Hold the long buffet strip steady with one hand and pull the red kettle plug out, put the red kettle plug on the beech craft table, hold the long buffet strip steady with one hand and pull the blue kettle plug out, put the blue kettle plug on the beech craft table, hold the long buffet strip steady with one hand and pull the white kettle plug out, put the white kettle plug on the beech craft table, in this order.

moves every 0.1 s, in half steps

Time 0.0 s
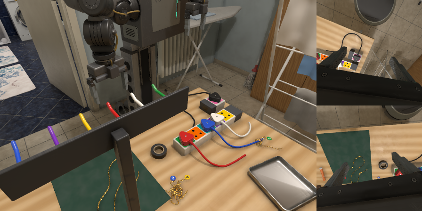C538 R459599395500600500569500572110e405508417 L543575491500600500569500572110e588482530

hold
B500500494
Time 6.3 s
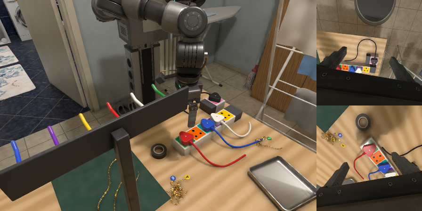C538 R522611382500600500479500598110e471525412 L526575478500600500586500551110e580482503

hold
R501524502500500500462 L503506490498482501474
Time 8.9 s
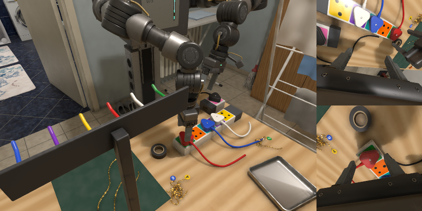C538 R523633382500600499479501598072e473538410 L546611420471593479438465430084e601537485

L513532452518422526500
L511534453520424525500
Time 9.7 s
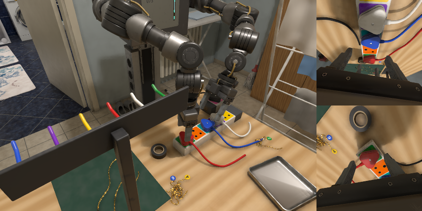C538 R523633382500600499479501598072e473538410 L548629402461587471551494414084e593559480

L489528483514464514500
L493516491506482508500
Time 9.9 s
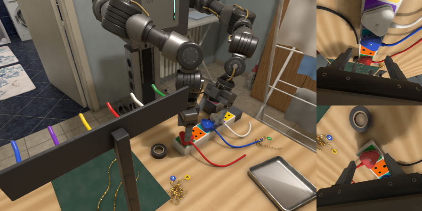C538 R523633382500600499479501598072e473538410 L547631400460587471558499419084e590562479

hold
hold
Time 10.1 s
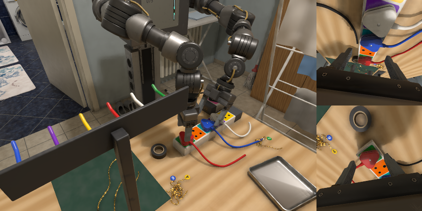C538 R522633382500600499479501598072e473538410 L547632400460587470561501421084e590563479

hold
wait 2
L498498501
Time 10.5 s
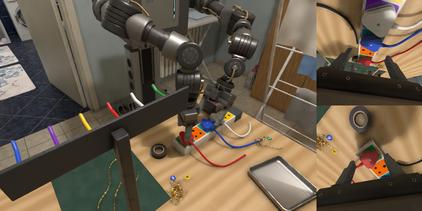C538 R523633382500600499479501598072e473538410 L547632400460587470561500420084e590563479

hold
hold
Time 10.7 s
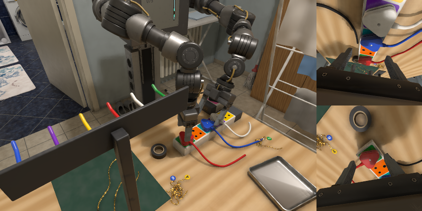C538 R523633382500600499479501598072e473538410 L547631400460587470560500420084e590563479

hold
R498518501500502500500 L491520492
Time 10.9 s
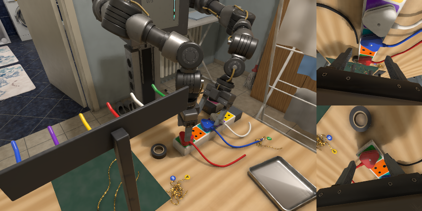C538 R523633382500600499479501598072e473538410 L547632400460587470561500420084e590563479

R498538501 L479544483
R500544500 L467566478
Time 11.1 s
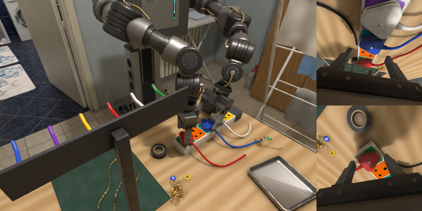C538 R522638383500600499480501598072e473541410 L544637398460587470560500420084e586565478

R500538500 L464574475
R500520500 L471564480
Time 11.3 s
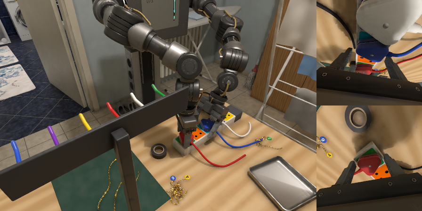C538 R523641383500600499479501598072e474544410 L541643396460587470560501420084e577568476

L479548486
L488524492
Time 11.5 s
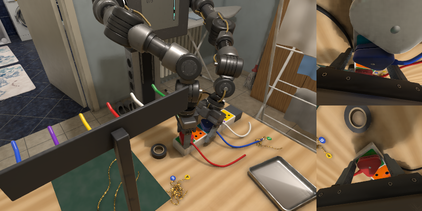C538 R522641383500600499479501598072e474545410 L539649394460587470560501420084e569570474

hold
hold
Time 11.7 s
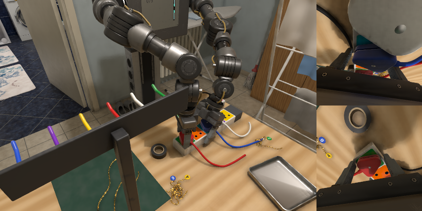C538 R522641383500600499479501598072e474545410 L538650394460587470560500420084e567571474

R500500500500500500476 L502500499500500500475
R500500500
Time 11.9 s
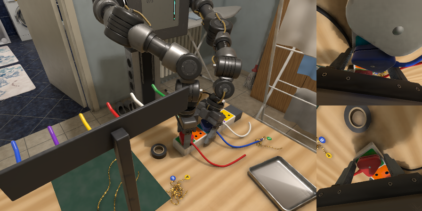C538 R522641383500600499479501598072e474545410 L539650393460587470560500420084e566571474

hold
hold
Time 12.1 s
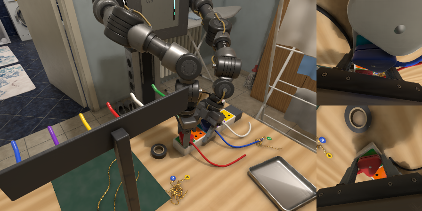C538 R522641382500600499479501598057e474545410 L538650394460587470560501420068e566570474

hold
hold
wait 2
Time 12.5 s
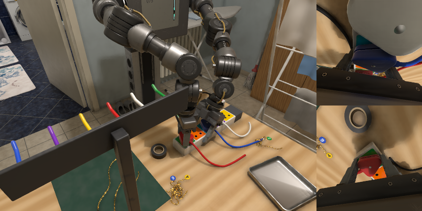C538 R522641382500600499479501598057e474545410 L538650394460587470560501420068e566570474

R500492503 L500512500e501504502
R500484503 L500524500
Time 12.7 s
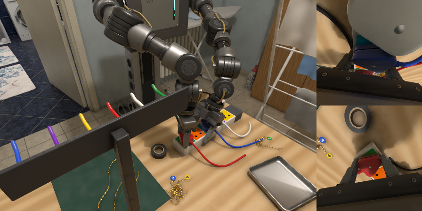C538 R522641382500600499480501598057e473545410 L538650394460587470560501420068e566570474

R501472502 L503526500
R503458500 Le495514504
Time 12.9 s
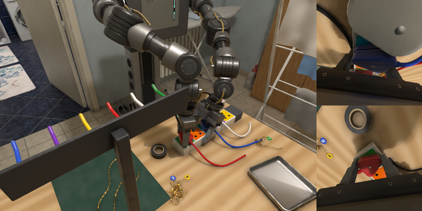C538 R522641383499600498480502598057e473544410 L538650393459586470559500420068e566570474

R506442501 L506522501
R504432502 L505514503
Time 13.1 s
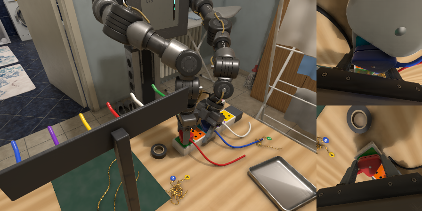C538 R522637382500600498480502598057e473542410 L538650393459586470560500420068e567570474

R502440503 L504506505
R500460500 L502500503
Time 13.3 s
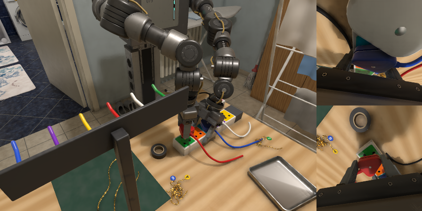C538 R522630383500600499479501598057e472537410 L538650393460586470560500420068e567570474

R502478499 L501498502
hold
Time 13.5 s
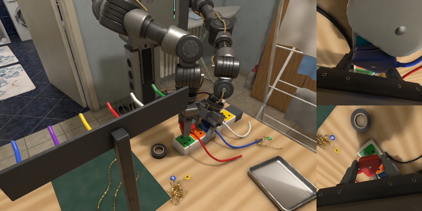C538 R522628383500600499479501598057e471535410 L538650393460587470560500420068e568570474

L500498500500500500500
hold
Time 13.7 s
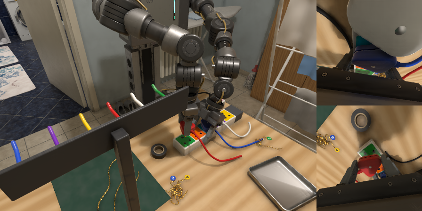C538 R522627383500600499479501598057e472535410 L538650393460587470560500420068e568570474

hold
R488498514503508498500
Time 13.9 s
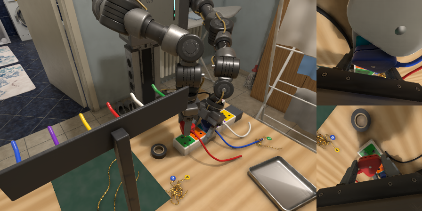C538 R522627383500600499479501598057e472535410 L538650393460587470560500420068e568570474

R474496531506518495500
R456494548511528494500e425494480
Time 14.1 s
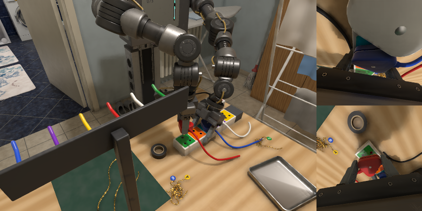C538 R521627384501600501483500599057e467535409 L539650393460587470560500420068e568570474

R446494558512532493500e410498480
R444496565515536493500e408502484
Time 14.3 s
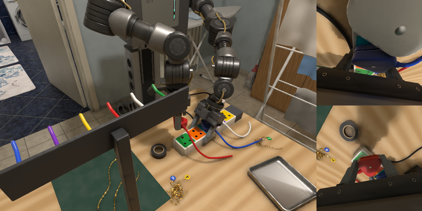C538 R515627391504600505497495600057e458535406 L538650393460587470560500420068e568570474

R446504564518538493500
R454522555518538493500
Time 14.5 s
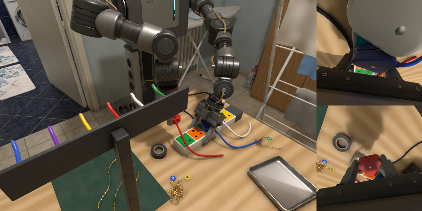C538 R509627398508599510510490599057e448536405 L538650393460587470560500420068e568570474

R465544543518536496500
R480568526516532498500
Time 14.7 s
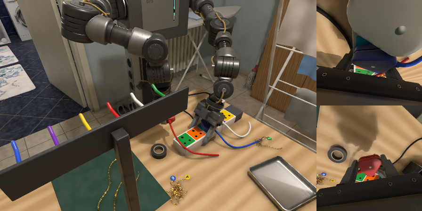C538 R505631402511598514523483596057e442540404 L538650393460587470560500420068e568570474

R493584513513528497500
R499574506509518498500
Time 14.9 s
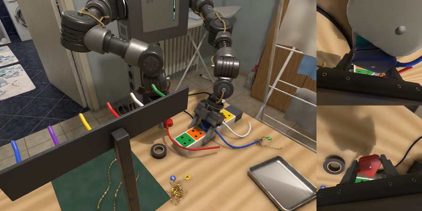C538 R504637403513598517530480593057e440547404 L538650393460587470560500420068e568570474

R500550503504510499517 L501498502500500500516
R500524500
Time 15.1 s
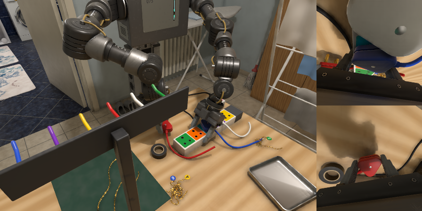C538 R504645404514597520536476590057e440551404 L538650393460587470560500420068e568570474

hold
hold
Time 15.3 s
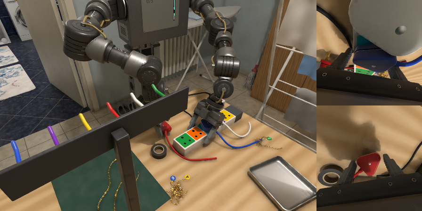C538 R504646404514597520536476590074e440552404 L538649393460587470560500420084e568570474

hold
L500500500
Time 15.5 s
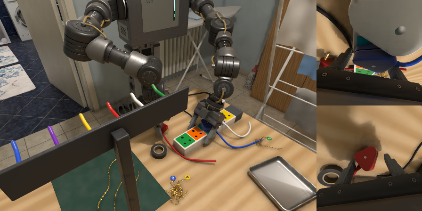C538 R504647404514597520536476590074e440552404 L538650393460587470560500420084e568570474

hold
hold
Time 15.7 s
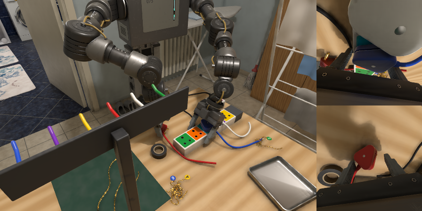C538 R504646404514597520536477590074e440552404 L538650393460587470560500420084e568570474

hold
hold
L500502500
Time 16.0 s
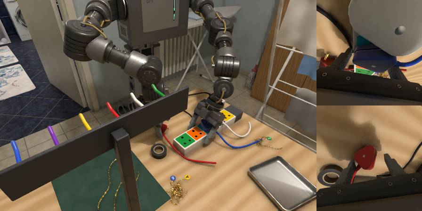C538 R504646404514597520536477590074e440552404 L538650393460587470560500420084e568570474

hold
hold
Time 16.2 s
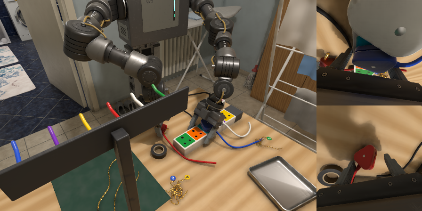C538 R504646404514597520536477590074e440552404 L538650393460587470560500420084e568570474

hold
R498478497 L510480510
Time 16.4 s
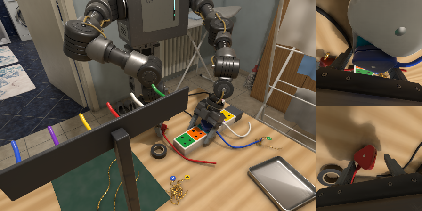C538 R504646404514597520536477590074e440552404 L538650394460587470560500420084e568570474

R495452491500498500500 L521456517
R509428485498494497500e497448502 L537428524
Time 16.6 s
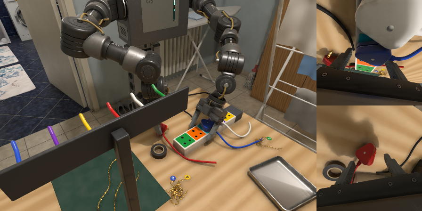C538 R504642403514597520536476590074e439549404 L540646395460587470560500420084e576568475

R527424486493486495500 L545416534502500499500
R561448490488474492500 L562426545505500493500
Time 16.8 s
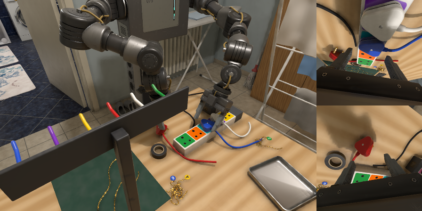C538 R507632401516597517529479593074e440544404 L546635399461587470560500420084e586564478

R590482495484464487500 L573454557512502486500
R610504497482460487500 L585484562517502479500
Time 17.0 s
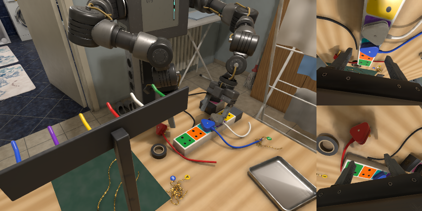C538 R515631401518597515518482597074e447542404 L552632404465590473560499420084e593560481

R612508496480460488500 L588504563520500477500e536466513
R608508498480460488500 L572512555517500479500
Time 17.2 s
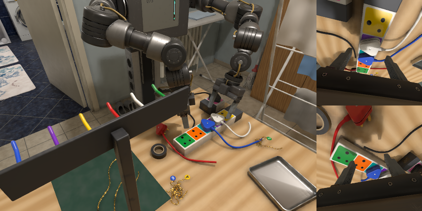C538 R529632400521597510500490599074e456543405 L563632412474595480560500420084e598557483

R601506499480462488500 L551508541513500484500
R580504501484470490500 L525506521508500491500
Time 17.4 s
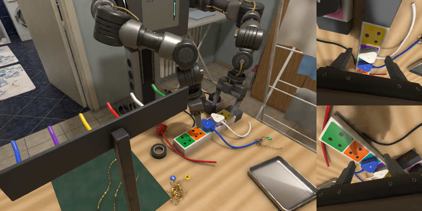C538 R537633400523597508489495599074e465543407 L567633415478596483560500420084e600556484

R556502499489480493500
R527502499495490497500e525494509
